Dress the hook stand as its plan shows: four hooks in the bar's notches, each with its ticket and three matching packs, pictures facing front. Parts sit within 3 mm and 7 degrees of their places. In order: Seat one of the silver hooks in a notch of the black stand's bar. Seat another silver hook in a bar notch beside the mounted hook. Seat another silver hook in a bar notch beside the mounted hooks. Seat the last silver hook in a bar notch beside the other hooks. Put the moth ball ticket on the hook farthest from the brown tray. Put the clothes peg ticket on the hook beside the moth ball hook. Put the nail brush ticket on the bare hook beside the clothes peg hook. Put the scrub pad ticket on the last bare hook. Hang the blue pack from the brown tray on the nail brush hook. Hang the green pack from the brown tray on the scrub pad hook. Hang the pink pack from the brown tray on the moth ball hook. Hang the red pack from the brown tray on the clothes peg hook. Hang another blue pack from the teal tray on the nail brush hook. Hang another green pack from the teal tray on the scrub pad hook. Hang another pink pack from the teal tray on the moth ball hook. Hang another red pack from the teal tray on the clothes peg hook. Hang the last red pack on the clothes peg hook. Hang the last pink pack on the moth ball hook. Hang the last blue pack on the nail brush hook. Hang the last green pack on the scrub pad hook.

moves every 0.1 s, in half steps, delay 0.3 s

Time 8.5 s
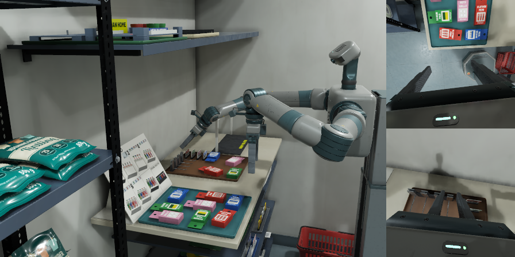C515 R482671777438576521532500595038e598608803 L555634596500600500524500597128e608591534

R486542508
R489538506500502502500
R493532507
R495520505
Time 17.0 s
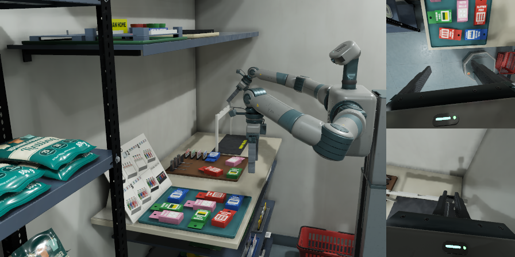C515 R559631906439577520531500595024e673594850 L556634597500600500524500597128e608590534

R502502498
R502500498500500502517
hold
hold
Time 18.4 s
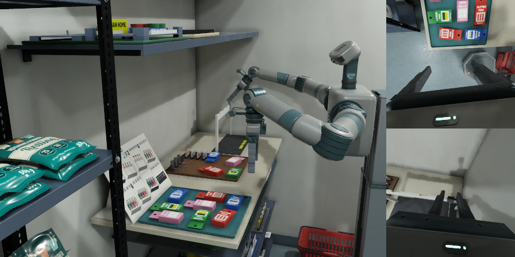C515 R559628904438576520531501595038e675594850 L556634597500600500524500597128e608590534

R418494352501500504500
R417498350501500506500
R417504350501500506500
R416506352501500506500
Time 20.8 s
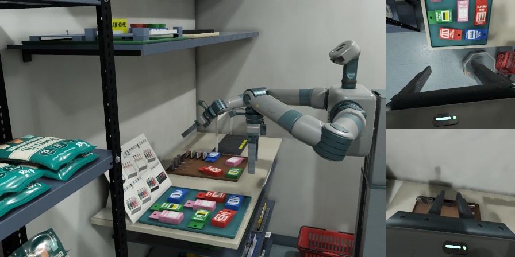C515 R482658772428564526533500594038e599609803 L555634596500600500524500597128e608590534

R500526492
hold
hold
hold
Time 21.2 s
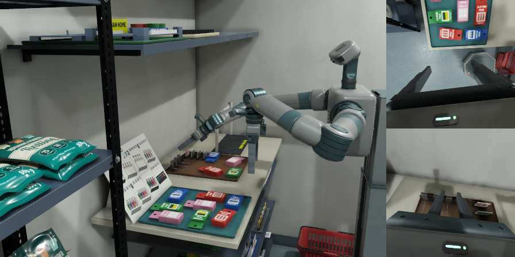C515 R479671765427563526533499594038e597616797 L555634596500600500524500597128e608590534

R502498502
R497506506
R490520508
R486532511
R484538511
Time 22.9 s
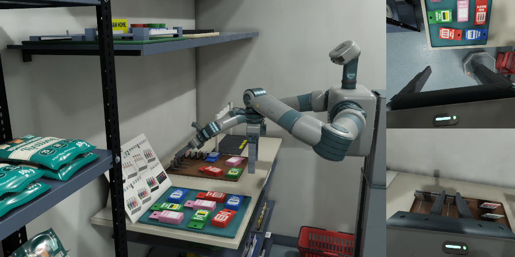C515 R474681767427563526533500594034e596621793 L555634596500600500524500597128e608590534

hold
R504498501500500500496
hold
R504498501500500500496
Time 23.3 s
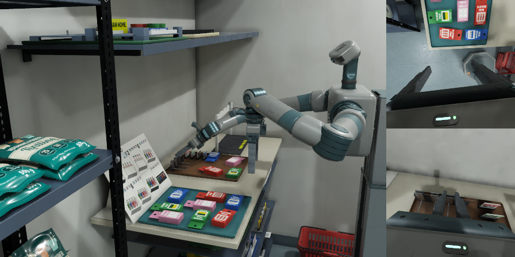C515 R474681767427563526533500594026e595621793 L555634596500600500524500597128e608590534

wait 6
R502500502
hold
hold
R503500505
hold
hold
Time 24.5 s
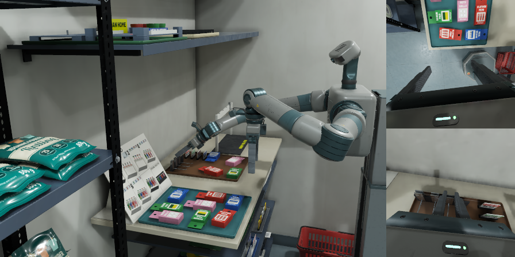C515 R474681767427563526533500594024e595621793 L556634596500600500524500597128e608590534

R502474502
R503446505e498466508
R510412510
R525394519
R550384538
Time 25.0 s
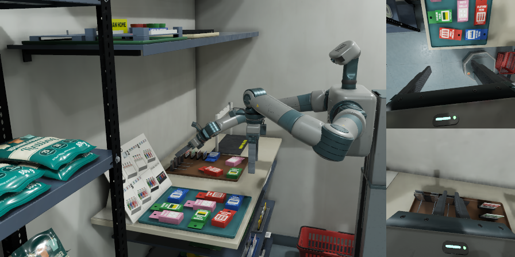C515 R474681768427563526533500594024e596621794 L555634596500600500524500597128e608590534

R571378554498500500500
R588378572e562434599
R599380580e572430601
R606388583
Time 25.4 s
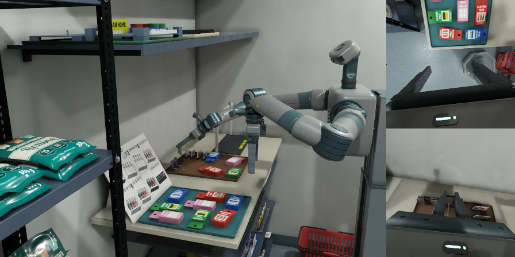C515 R477666770427563526533500594024e597613800 L555634596500600500524500597128e608590534

R610392586
R611396588
R611398592
R609404598e609450580
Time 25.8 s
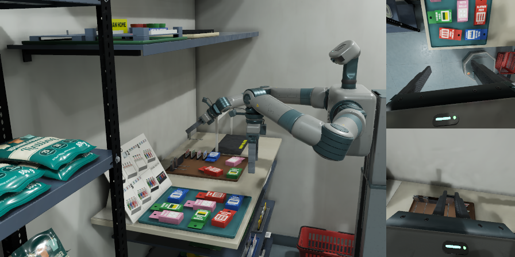C515 R491647782426563525533500594024e609602817 L555634596500600500524500597128e608590534

R608412606500498498500
R606424616
R602434625
R596448636
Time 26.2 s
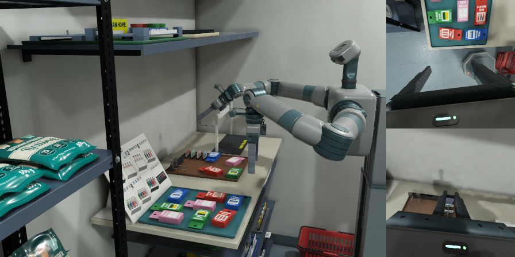C515 R509631796427563525533500594024e626594831 L555634596500600500524500597128e608590533

R591460644e631496551
R586472649498500500500e626500542
R581482654e616500532
R574492657
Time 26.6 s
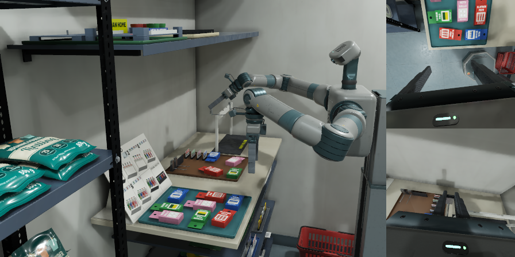C515 R527619818427563525532500595024e652590845 L556634596500600500524500597128e608590534

R567502659
R561508660500500500500
R557518660
R552522656
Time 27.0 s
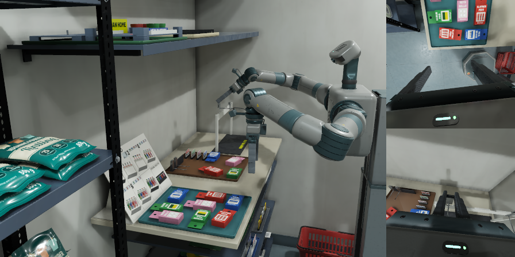C515 R538617840427564524532500595024e667590849 L556634597500600500524500597128e608590534

R547526647e540506504
R538522623
R529518595
R518512556
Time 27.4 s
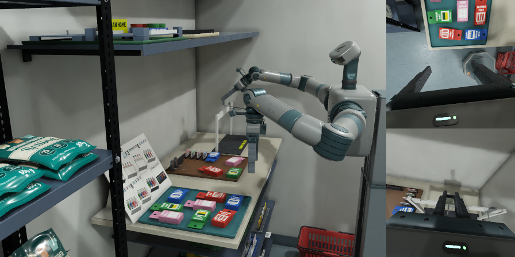C515 R548620868427564523531501595024e681594851 L556634597500600500524500597128e608590534

hold
hold
hold
hold
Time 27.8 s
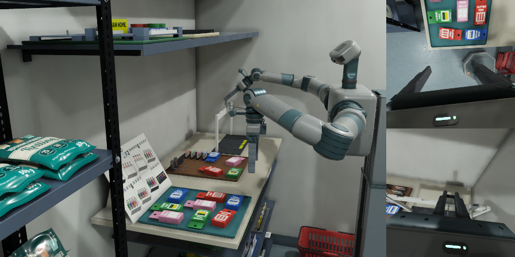C515 R552623883427564524531501595024e684594851 L556634597500600500524500597128e608590534

hold
hold
hold
R501496496
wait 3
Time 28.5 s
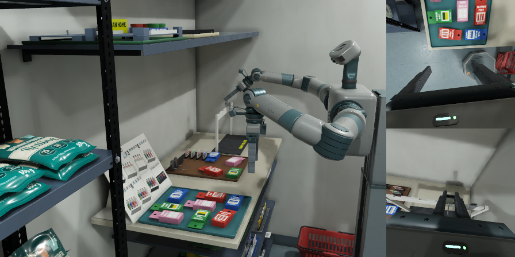C515 R552623884427564524532500595024e684594851 L556634597500600500524500597128e608590534

hold
R502500498
R503504496
R503508496502500500500
R503512496
R503512496
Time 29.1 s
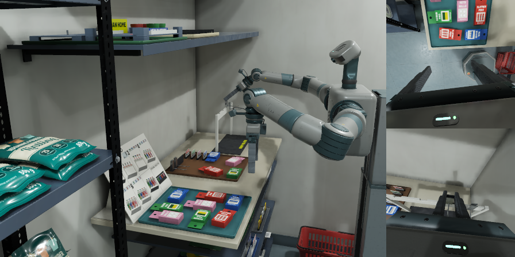C515 R552623884427564524532500595024e684594851 L556634597500600500524500597128e608590534

R502512498
R502512498
R502514498
R502514498
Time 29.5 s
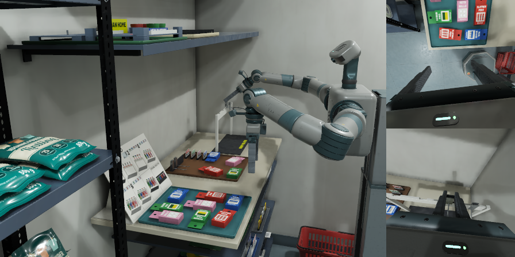C515 R552625883427564525532500595024e684594851 L556634597500600500524500597128e608590534

R502514498
R502512498
R502512498
R502512498
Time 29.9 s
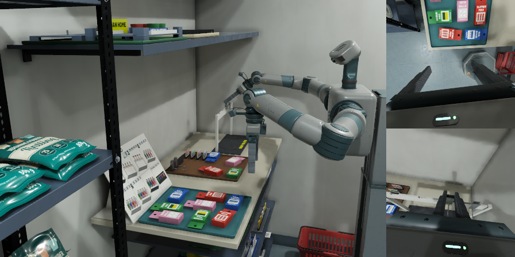C515 R552628883427564525532500595024e684595851 L556634597500600500524500597128e608590534

R502512498
R502512498
R502510498
R502508498
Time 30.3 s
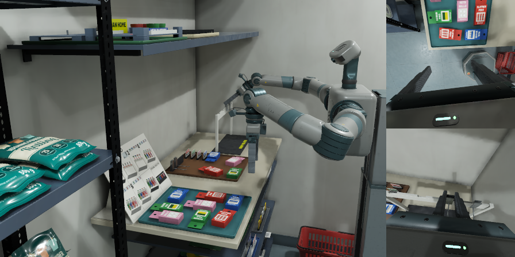C515 R552631883427564525532500595024e685596851 L556634597500600500524500597128e608590534

R502504498
R502502498500500500517
hold
hold
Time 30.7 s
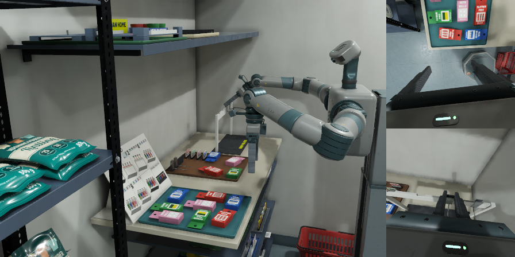C515 R552633883427564525532500595024e685596851 L556634597500600500524500597128e608590534

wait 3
R507472493
R512446482500500500497
R509426451
R500426413
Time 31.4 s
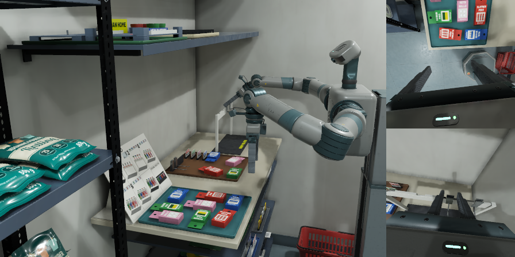C515 R552633883427564525532500595041e685596851 L556634597500600500524500597128e608590534

R487442375
R476460349
R470480336e450488497
R465490332e436484494
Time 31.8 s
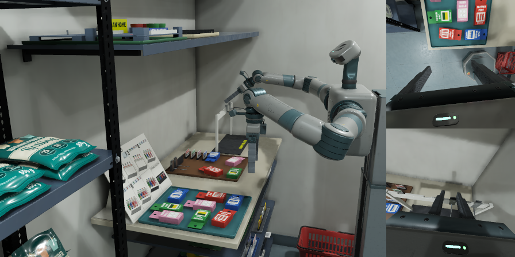C515 R553623875427564525532500595038e685594851 L556634597500600500524500597128e608590534

R459502333
R452514338
R440526344
R431538350
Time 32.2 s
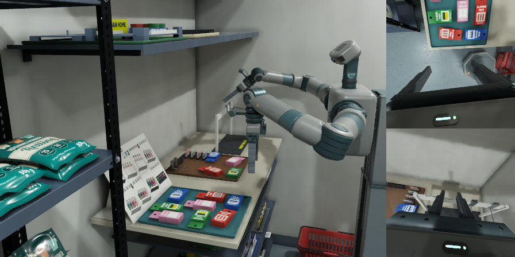C515 R547619849427564525532500595038e677592851 L555634597500600500524500597128e608590534

R421548357500500502500e366508464
R416556362e362512455
R411562367e361514447
R411566371
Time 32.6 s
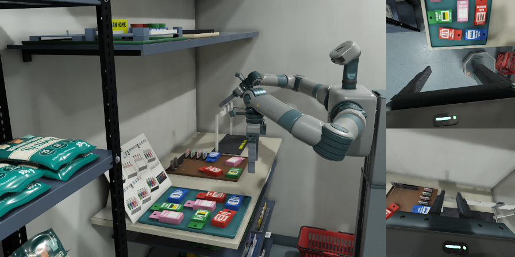C515 R539623827427564525532499595038e663592848 L556634597500600500524500597128e608590534

R406570376
R405570380
R402576384
R401576387e380544406
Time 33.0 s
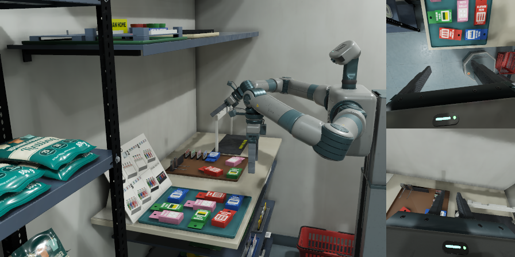C515 R525633805427564525532500595038e641594841 L555634596500600500524500597128e608590534

R399578391e383544396
R398580393500502502500e391544390
R396582395
R398582397
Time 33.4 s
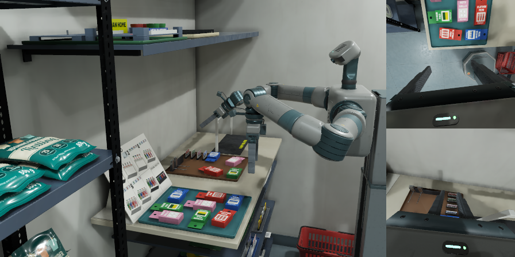C515 R508645786427564525532500595038e620601827 L555634596500600500524500597128e608590534

R400582404
R405576411
R420564428
R439548446
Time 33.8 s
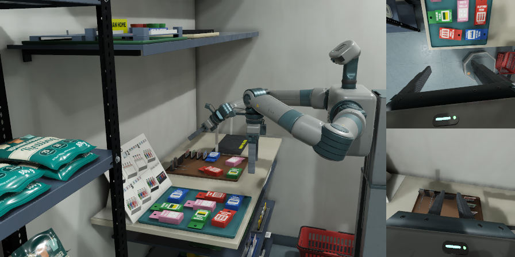C515 R491658769427564526533500594038e603608809 L555634596500600500524500597128e608590534

R463528469
R484512487
hold
hold
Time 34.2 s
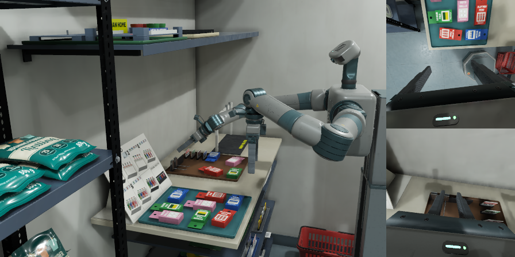C515 R476671755427564526533500594038e592617788 L555634596500600500524500597128e608590534

hold
hold
hold
hold
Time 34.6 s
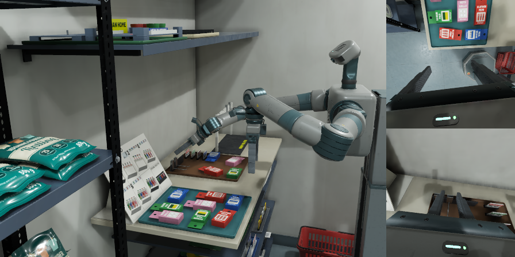C515 R474672754427563526533500594038e592617787 L555634596500600500524500597128e608590534

R503498505
hold
hold
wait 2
R495512505
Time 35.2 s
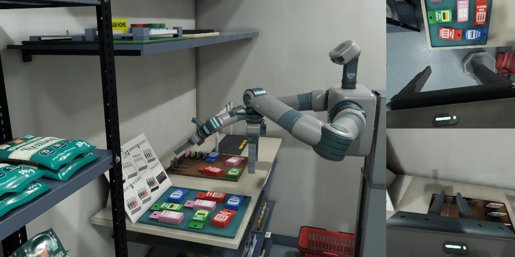C515 R474672754427563526533500594038e592617788 L555634596500600500524500597128e608590534

R488526508
R484536509e494516477
R484538509e494514477
R486532508e492512476
R489528506e498518479
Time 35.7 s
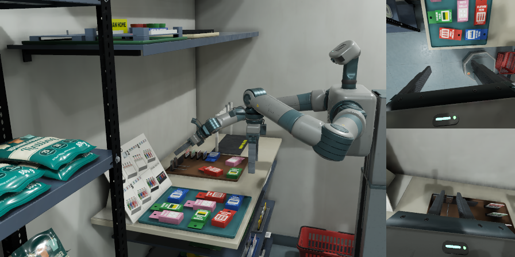C515 R474673755427563526533500594038e592618787 L556634596500600500524500597128e608590534

R493518505e497514483
hold
hold
R502498500500498500496
